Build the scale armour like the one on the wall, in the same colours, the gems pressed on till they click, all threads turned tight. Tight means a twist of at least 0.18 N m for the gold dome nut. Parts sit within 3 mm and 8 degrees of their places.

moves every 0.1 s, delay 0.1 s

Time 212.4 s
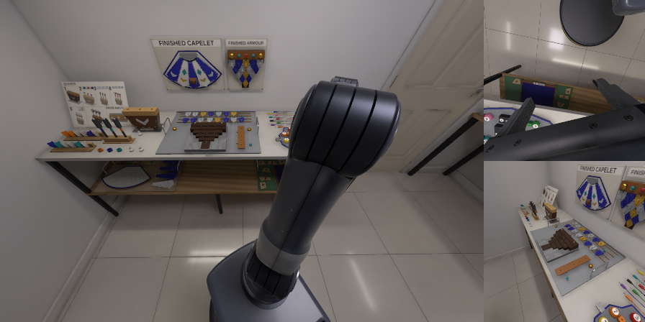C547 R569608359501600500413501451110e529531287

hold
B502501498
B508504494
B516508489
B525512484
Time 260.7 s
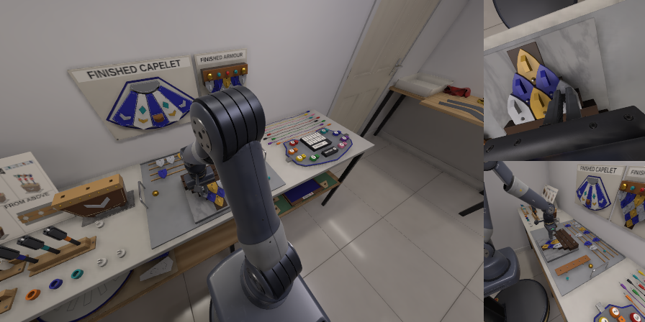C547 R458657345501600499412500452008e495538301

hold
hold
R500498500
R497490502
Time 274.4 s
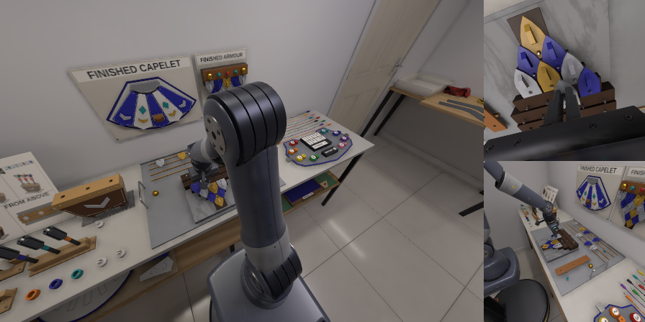C547 R460650355490598518412500452007e502535296

hold
R500499500
hold
hold
R500500500
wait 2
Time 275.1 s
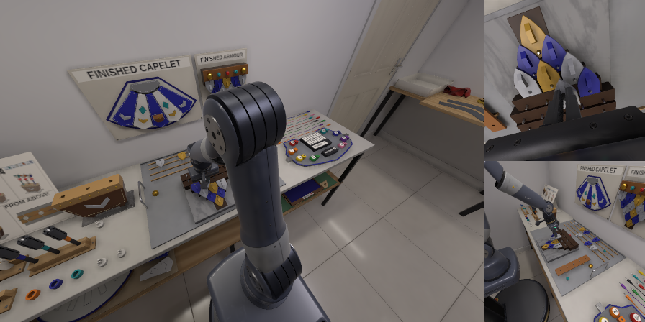C547 R459651355490598518413500451007e502535296

R500499500
hold
R500501500
R500504500499501499500
R500506500
R501507500
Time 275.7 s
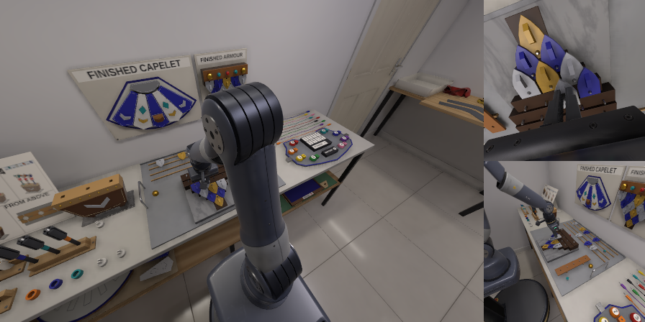C547 R459652355491598518412501452007e501535297

R502507499
R501505500
R500504500
hold
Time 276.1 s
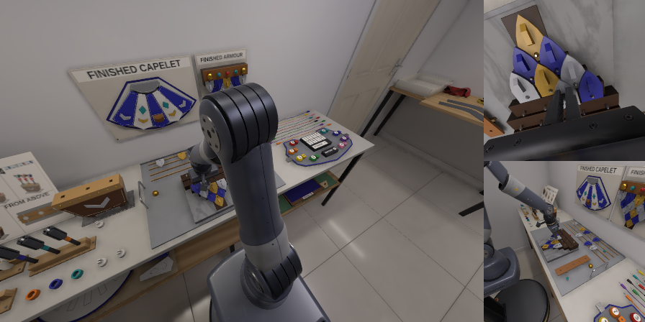C547 R459654355491598518412501452007e500536299

R501501500500500500514
hold
hold
hold
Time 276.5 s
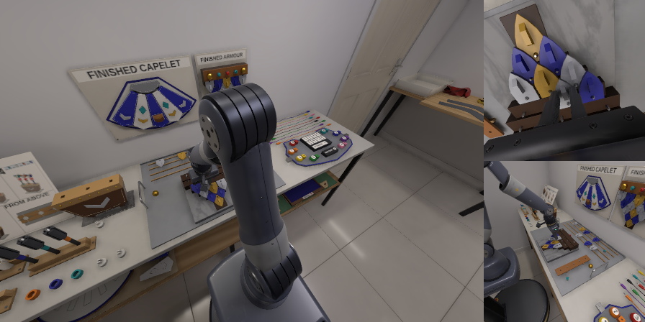C547 R459655355491598518412501452021e499536299

R500495501
R498486505499500500500
R493483516498500499500
R486486530496500498500
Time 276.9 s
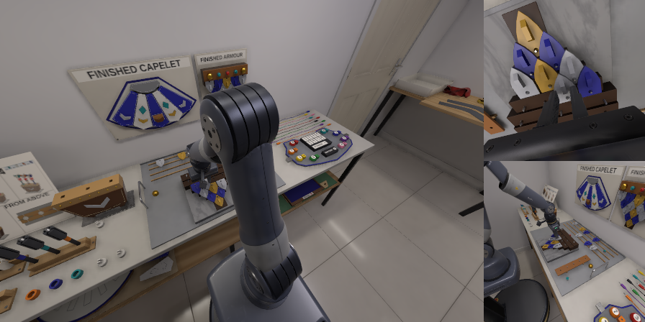C547 R459652356491598517412500452021e500536298

R481492541495500498500
R480497544495500498500
R480502544495499498500
R479507544495499498500
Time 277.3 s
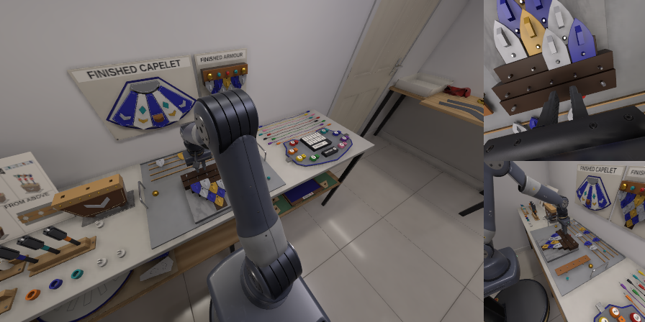C547 R451648372495599510412500452021e494542309

R480513544496500498500
R481518542496500498500
R484519536496500498500
R488516527
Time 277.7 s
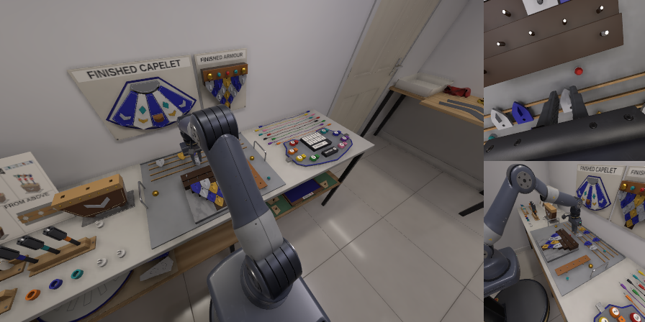C547 R441655393499600501412500452021e484558326

R493510517499499499500
hold
R499500501
hold
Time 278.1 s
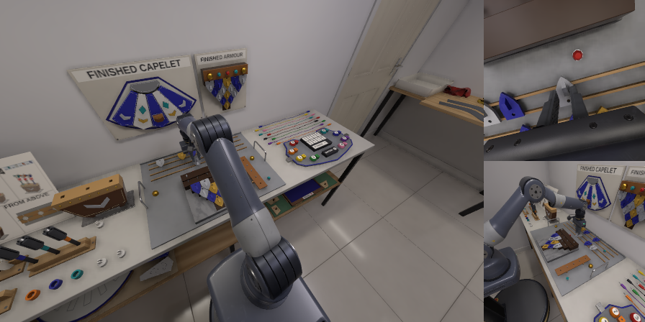C547 R438659399501600499413500451021e480569334

hold
R501505499500501501500
R501510499
R501510500500501500500
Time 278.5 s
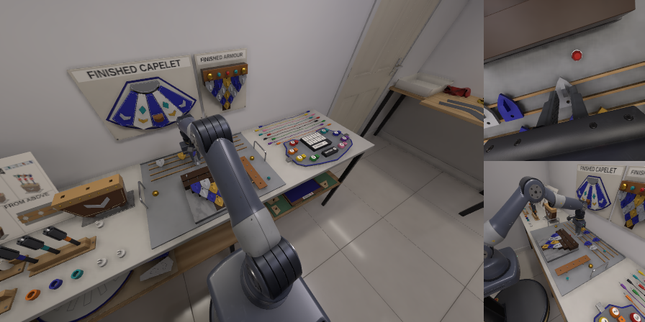C547 R438660399500600499412500452021e480569334

R500507500
R500504500
R501502499
hold
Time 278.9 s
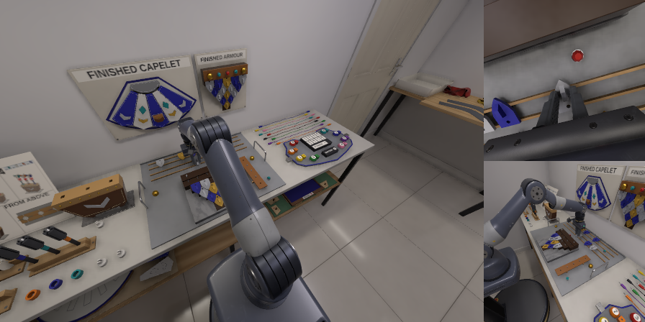C547 R438663399500600499412500452021e480571335

hold
R501499500501500500485
hold
hold
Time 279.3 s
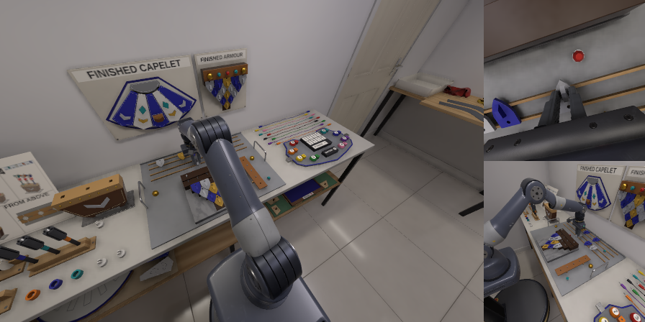C547 R438664399500600500412500452013e480570335

hold
R501498499
R503490496
R507480491
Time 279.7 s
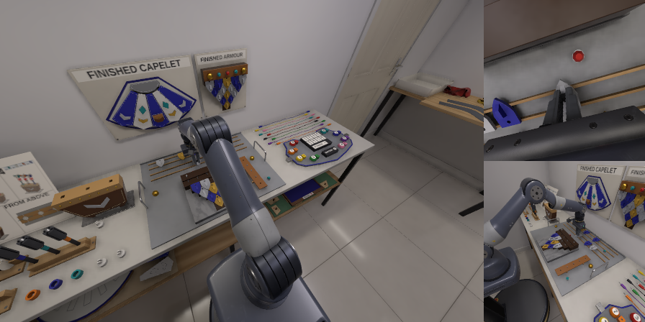C547 R438663399500600500412500452008e480570334

R515472482
R522469473
R527474466
R530481463
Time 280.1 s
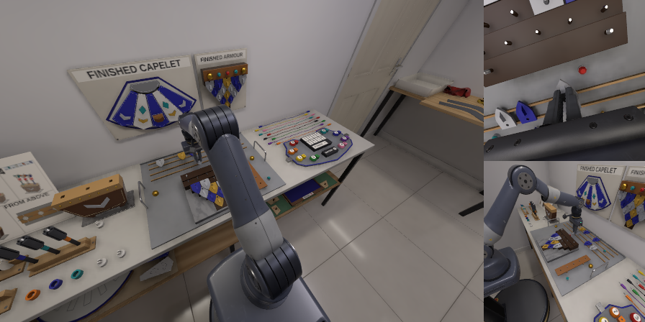C547 R445652390500600501412500452008e485559327

R532489461
R533494460
R533499460
R532502460499499500500
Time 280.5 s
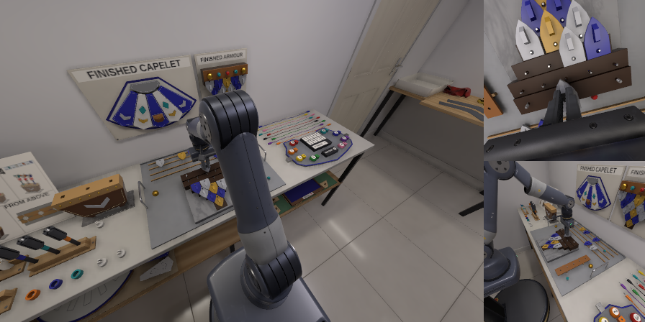C547 R459648373500600501412500452008e494545314

R527506467
R519508476
R510505487
R504501496
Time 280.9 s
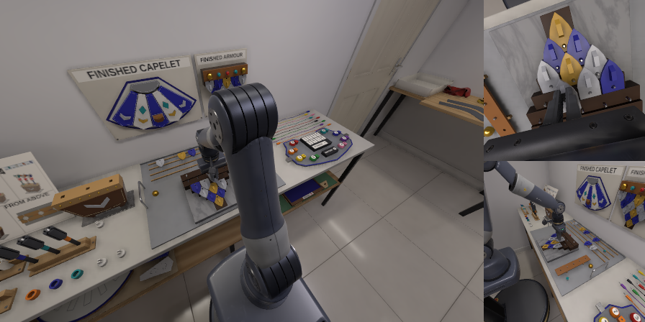C547 R469651361500600500413500451008e501538305

hold
hold
R500502500500500499500
R500504500
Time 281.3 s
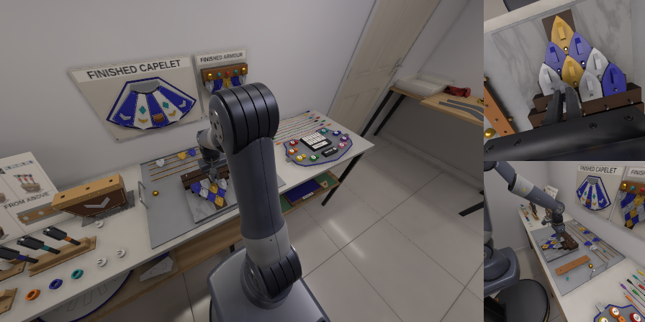C547 R470651360500600500413500451008e501538305

R500506500500501499500
R501507500
R501506500
R501505500
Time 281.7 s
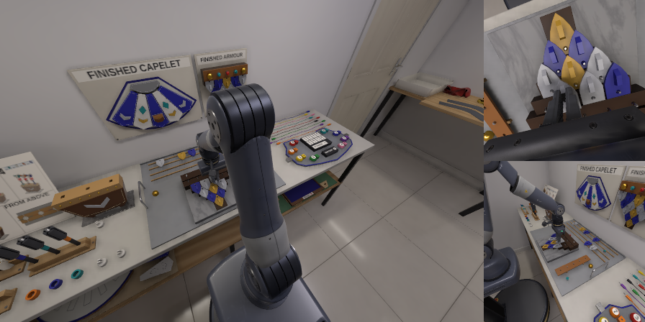C547 R470654361501600500412501452008e500539306

R501504500
R500502500500500500513
hold
hold
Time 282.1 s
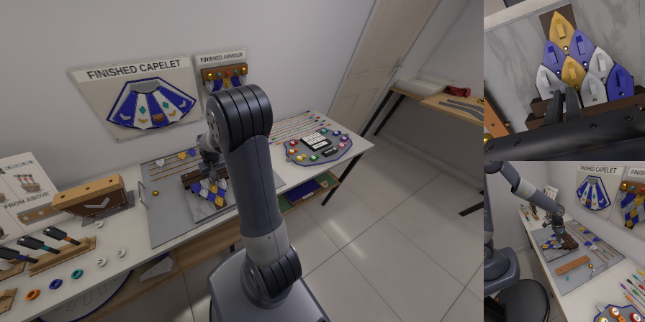C547 R469655361502600500412501452012e499540307

hold
R501498500
R501491504
R500484512
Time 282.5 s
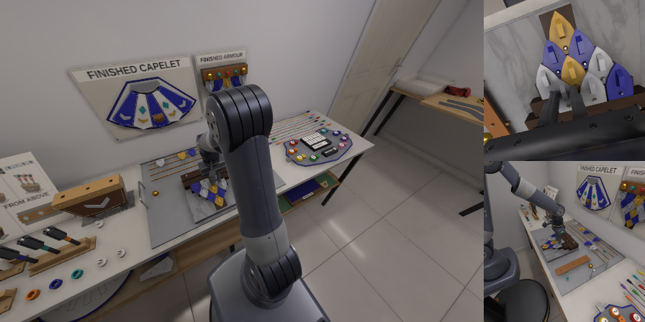C547 R469655361502600500412501452021e500540307

R498485528
R497489543500499501500
R497492551
R496493553
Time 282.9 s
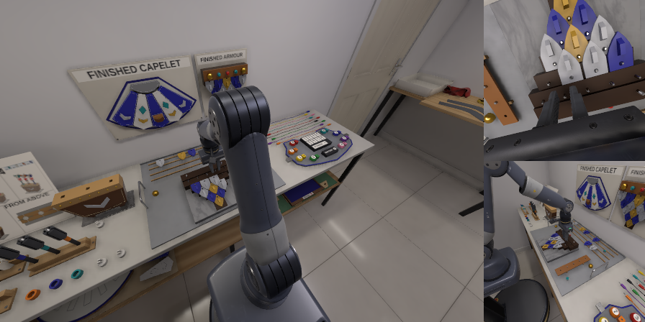C547 R468649375501600500413500452021e499542312

R496502553
R497512550
R497520550
R496521546501500501500
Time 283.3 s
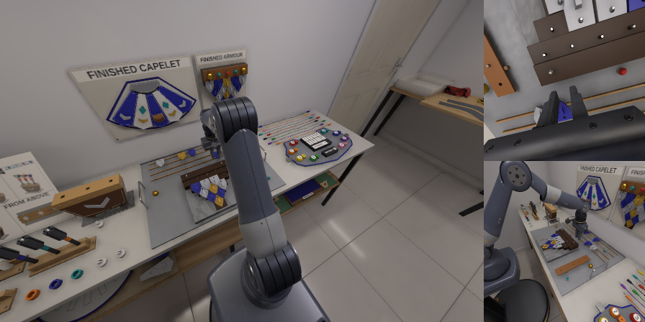C547 R466651398501600499412500452021e496554327

R497519538
R499513528
R500506514
R500501504
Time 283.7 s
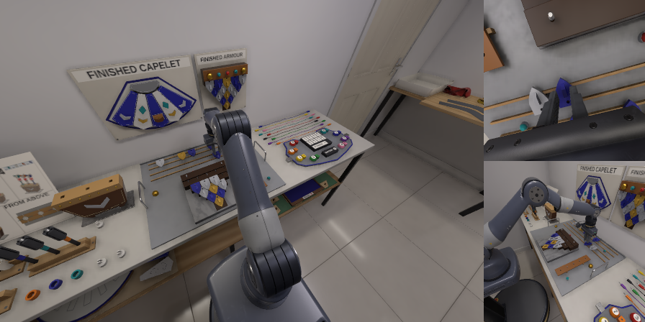C547 R465658413500600499412500452021e493568340

hold
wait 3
R501499499
R501499498
hold
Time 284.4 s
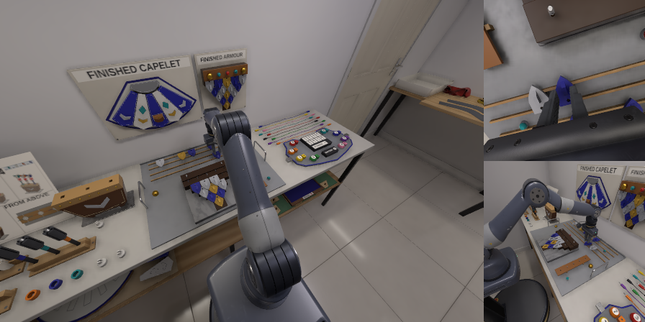C547 R465659414500600500412500452021e493569341

hold
hold
R501506500
R501511500
R500511500
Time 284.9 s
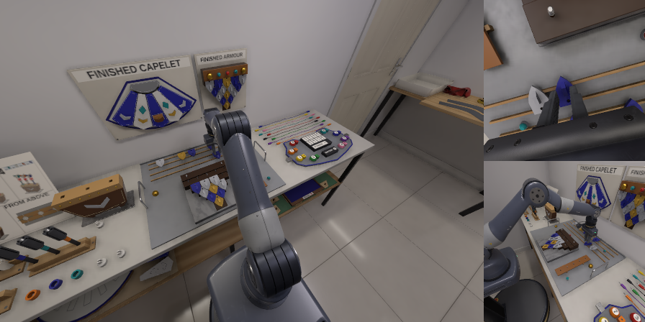C547 R465660414500600500412500452021e493570341

R500508499
R501505499
R501503499
hold
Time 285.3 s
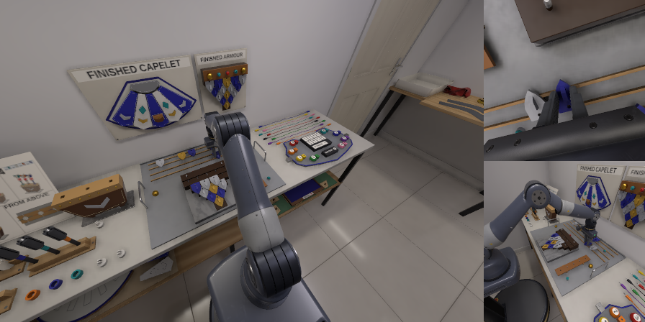C547 R465664414500600500412500452021e493571342

hold
R500499499500499500485
hold
hold
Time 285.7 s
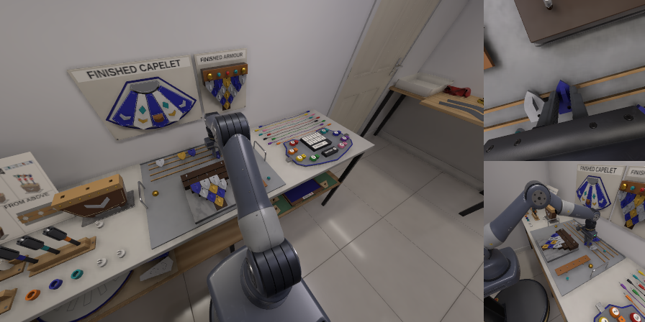C547 R465664413500600500413500451019e493571342

R501499500
R501497499
R502489495
R504479488
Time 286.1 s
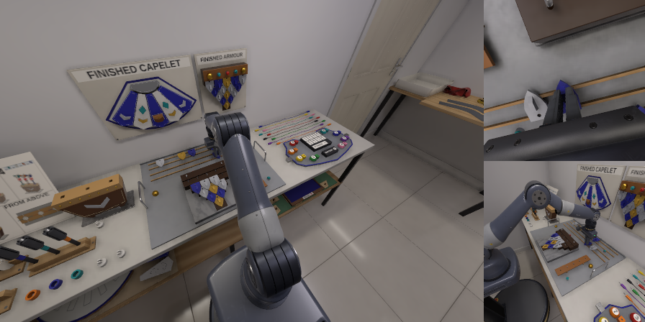C547 R465664413500600500413500451008e493571342

R508471476
R511467465
R512467459500501500500
R513472457
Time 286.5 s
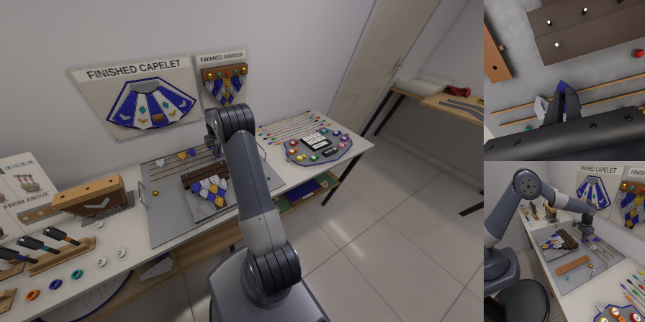C547 R468653404500600500413500451008e496559333

R515483453
R516495450
R515504449
R515509450
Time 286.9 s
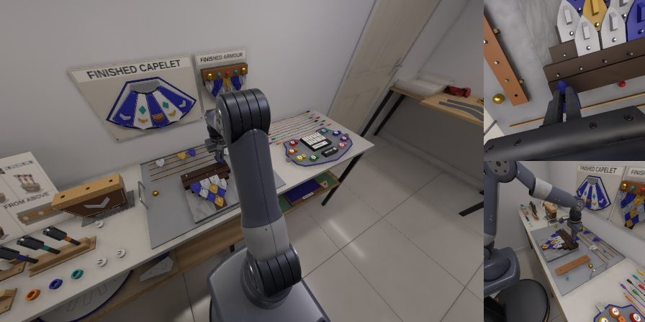C547 R474645384500600500412500452008e502544317

R512511461
R509511473
R505507485
hold
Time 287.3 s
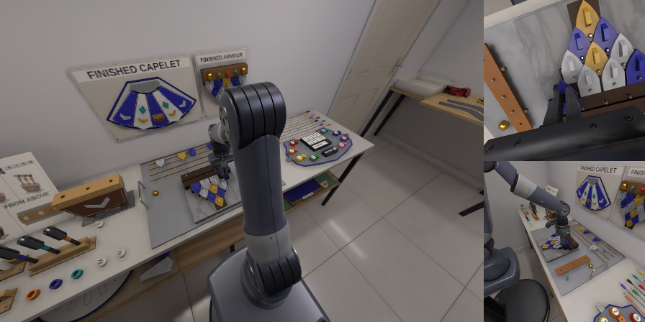C547 R479650367500600500413500451008e505538307

hold
hold
hold
hold
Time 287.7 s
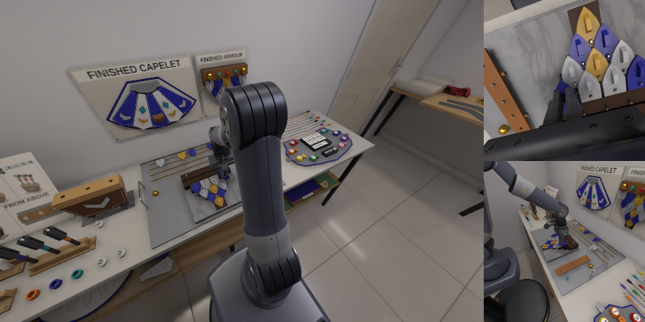C547 R480651366500600500413500452008e505538307

R501500500
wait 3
R500503500
R500506500501501500500
R501507500
R501506500
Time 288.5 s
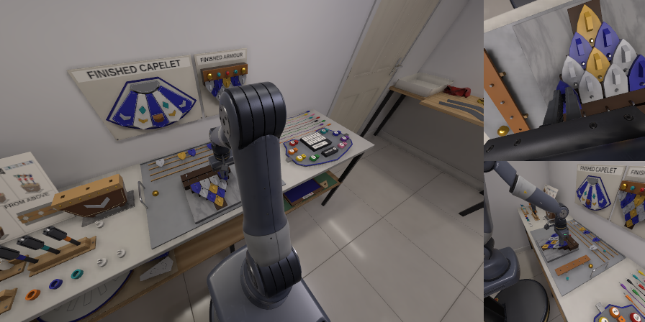C547 R480652366500600500412500452008e505539307

R501506500
R501506499
R501504499
R500501500500500500513
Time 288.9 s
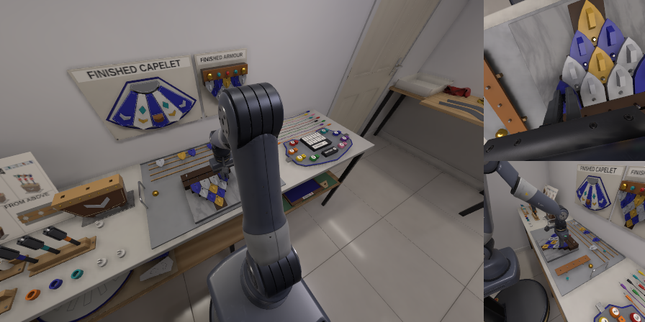C547 R480655366500600501412500452008e504539309

R500500500
hold
hold
hold
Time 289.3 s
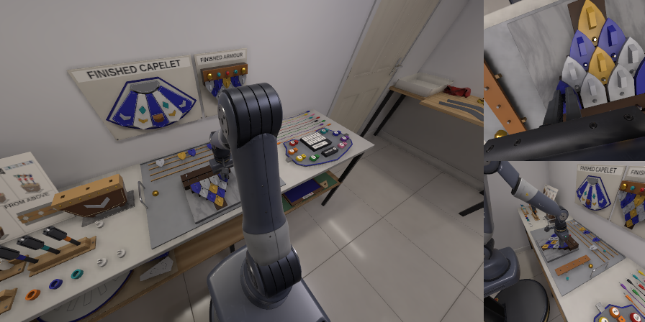C547 R480656366500600501412500452008e504540309

hold
hold
hold
R500498500
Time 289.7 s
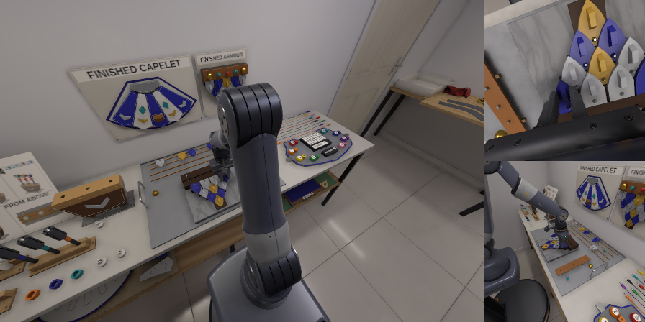C547 R480656366500600501412500452021e504540309

R498491502
R493485507501500500500
R482486518
R472491529502499501500
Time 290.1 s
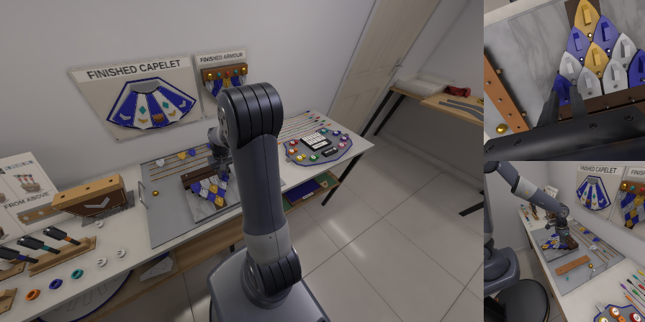C547 R477651369500600502412501452021e504539309

R466496535502499502500
R464499537502500502500
R464502536503500502500
R465504536
